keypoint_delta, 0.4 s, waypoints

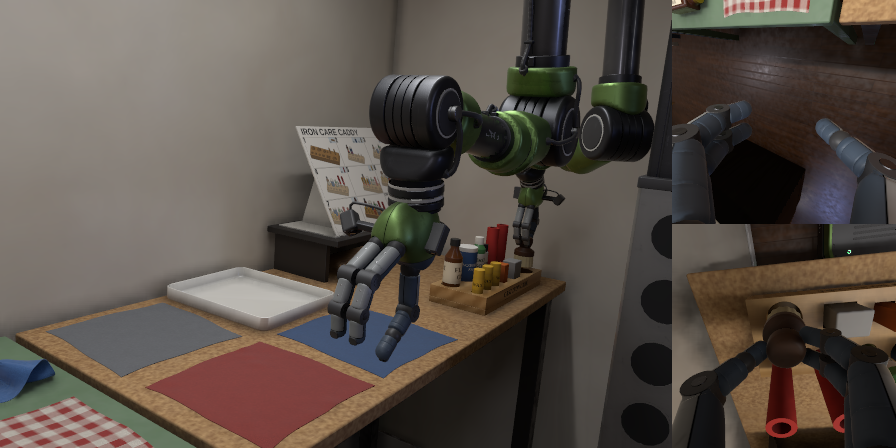R 517 298 1516, -1 100 -1, -61 -1 -80, 27, tips 0 -22 145, 12 22 147, -12 22 146. L 47 224 572, -32 86 -40, 54 52 67, 60, tips 0 39 145, 12 -38 146, -12 -38 146. Base. Camera 1226, 1 19 98, 100 -6 0

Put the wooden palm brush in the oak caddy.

R500505500491499488508499511t500512496i500489497m500492497 L500500500502503503497498497t500500500i500500500m500500500 B500500500
